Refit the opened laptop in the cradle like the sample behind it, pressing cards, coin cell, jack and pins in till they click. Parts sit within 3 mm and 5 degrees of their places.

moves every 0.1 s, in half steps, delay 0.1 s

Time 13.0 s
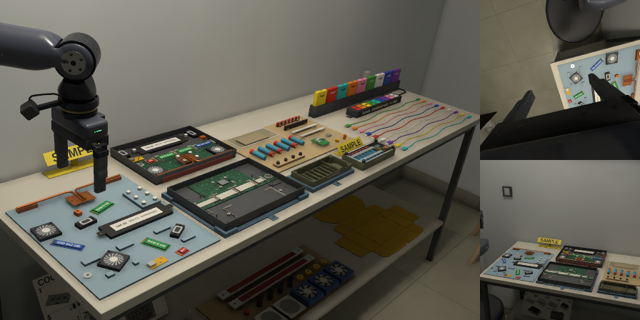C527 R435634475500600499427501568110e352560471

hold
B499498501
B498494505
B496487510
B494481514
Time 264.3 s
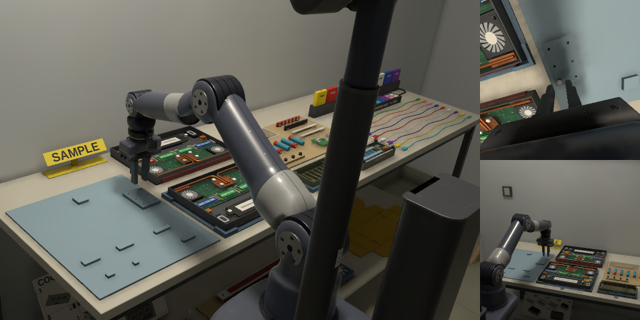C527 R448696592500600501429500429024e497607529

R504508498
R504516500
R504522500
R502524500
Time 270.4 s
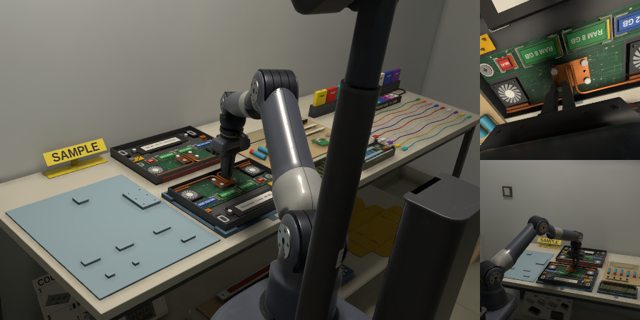C527 R510700617500600501429500429010e528605542

hold
hold
R502518498
R502508498
R502502498
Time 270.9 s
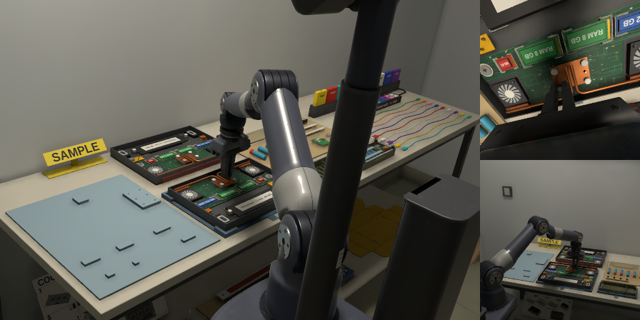C527 R510700617500600501429500429010e528605542

R502498498500500500510
R502498498500500500504
R502498500
hold
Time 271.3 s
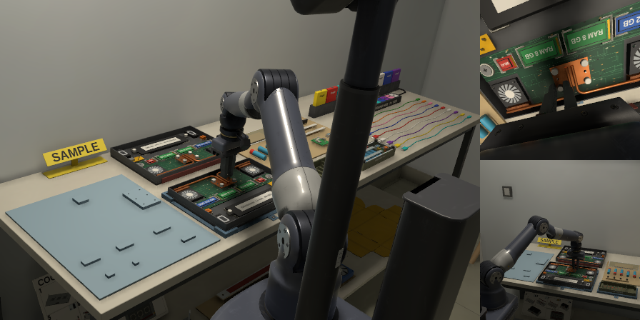C527 R511700617500600501429500429014e528605542

hold
hold
hold
R502490498
R502478498
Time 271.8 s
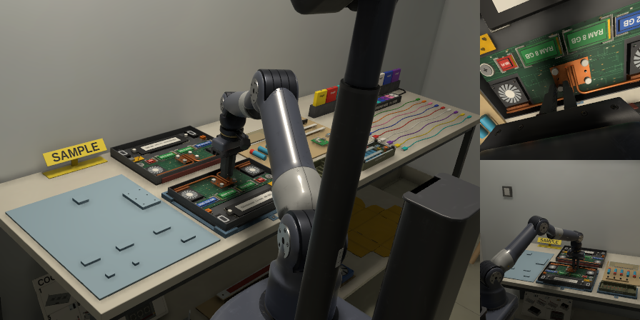C527 R511699617500600501429500429014e528604542

R502452496
R505428490
R518412473
R534406451500500500507
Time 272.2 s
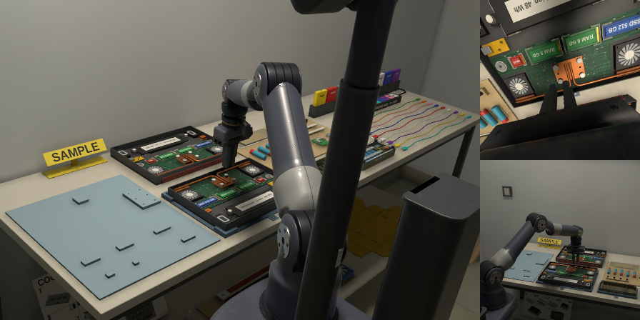C527 R512686614500600501429500429014e530596537

R549402430
R558402415500500500516
R556408418
R549418426498500498514
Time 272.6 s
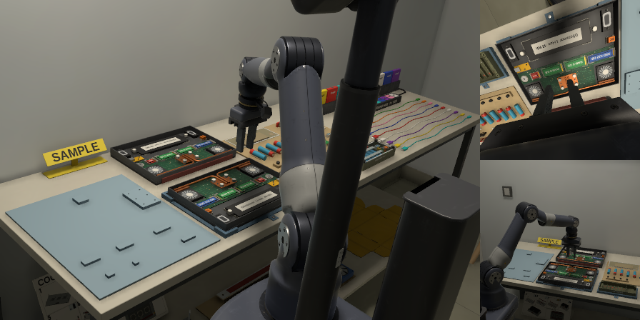C527 R523665598500600502429501429032e537577519

R538440443
R527466460498500500540
R516486477498500500540
R507494489500500500537
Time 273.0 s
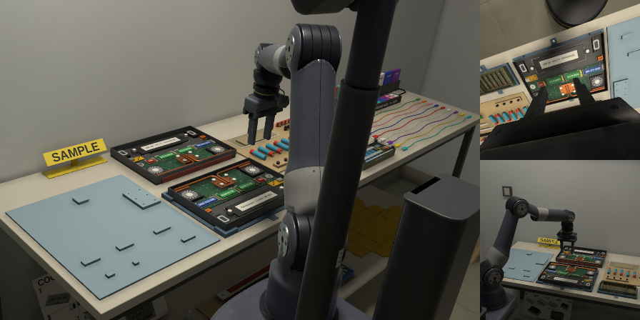C527 R529656588500600501429500429062e540570509

R502500496
hold
hold
hold
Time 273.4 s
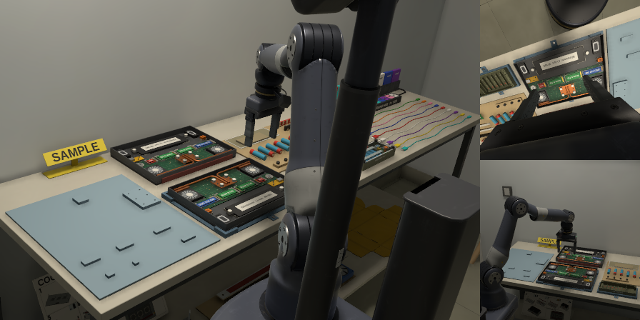C527 R530656588500600501429501429090e541570508

hold
hold
hold
hold
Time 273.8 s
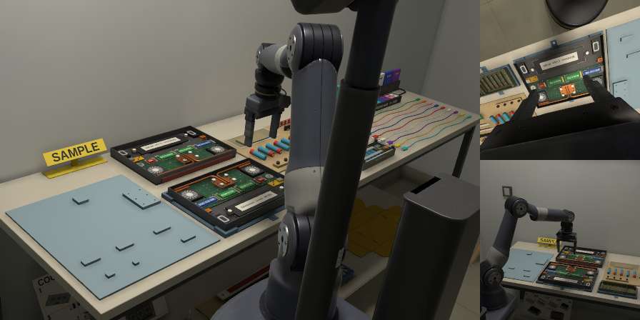C527 R530656588500600501429501429090e541570508

hold
hold
hold
hold
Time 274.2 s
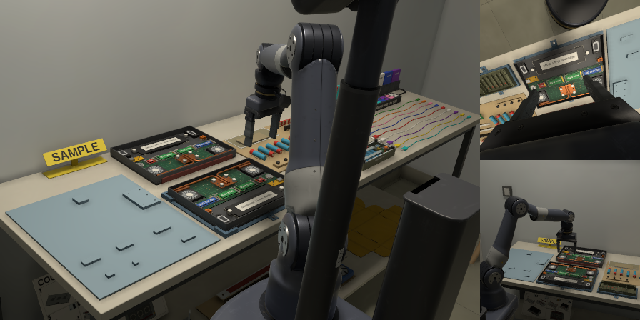C527 R530656588500600501429501429090e541570508

done
